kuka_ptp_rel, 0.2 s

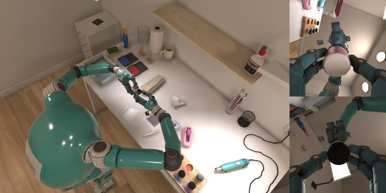R joints 107 76 -97 111 33 40 -15, 476 -25 262, 1 100 0, -91 1 41, 33, tips 0 -24 144, 12 26 146, -12 25 146. L joints 58 53 -26 110 -48 43 -45, 472 9 263, 0 -100 0, 27 0 96, 34, tips 0 26 145, 12 -26 147, -12 -24 146. Torso joints 402. Base. Camera 7 -601 1305, 38 42 -82, 77 -64 3

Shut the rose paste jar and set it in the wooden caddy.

R: GRIP(17.8)
R: SET_thumb({thumb_x 0.0, thumb_y -8.2, thumb_z 6.1})
R: SET_index({index_x 0.0, index_y 5.8, index_z 3.2})
R: SET_middle({middle_x 0.0, middle_y 6.3, middle_z 3.7})
L: GRIP(53.6)
L: SET_thumb({thumb_x 0.0, thumb_y 11.8, thumb_z 0.0})
L: SET_index({index_x 0.0, index_y -12.8, index_z -1.0})
L: SET_middle({middle_x 0.0, middle_y -11.9, middle_z 0.0})
